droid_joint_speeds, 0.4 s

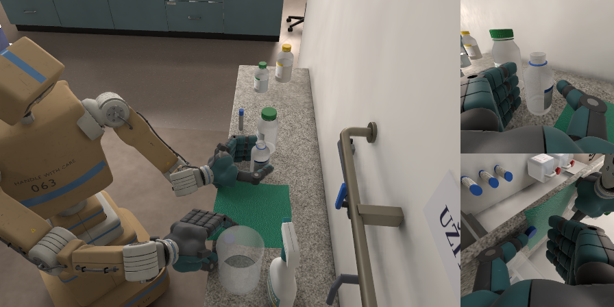R joints 74 -10 60 54 -87 -78, 620 267 905, -4 84 -55, -50 46 73, 40, tips 0 -33 179, 43 33 184, 14 33 184, -14 33 184, -43 33 184. L joints 24 26 124 -61 -106 134, 474 544 923, 18 98 -10, 98 -18 -2, 81, tips 0 55 180, 43 -51 183, 14 -51 183, -14 -51 183, -43 -51 183. Torso joints 293. Camera 1040 -38 1735, -55 45 -70, 64 77 0

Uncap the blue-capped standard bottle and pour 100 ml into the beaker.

[0.01, 0.01, 0.00, 0.01, -0.01, 0.02, 0.68, 0.000, -0.009, 0.003, 0.000, 0.003, 0.000, 0.000, 0.000, 0.000, 0.000, 0.000, 0.000, 0.000, 0.003, 0.000, 0.02, -0.13, 0.03, -0.13, 0.05, -0.09, 0.48, 0.000, 0.000, 0.000, 0.000, 0.000, 0.000, 0.000, 0.000, 0.000, 0.000, 0.000, 0.000, 0.000, 0.000, 0.000, 0.000]
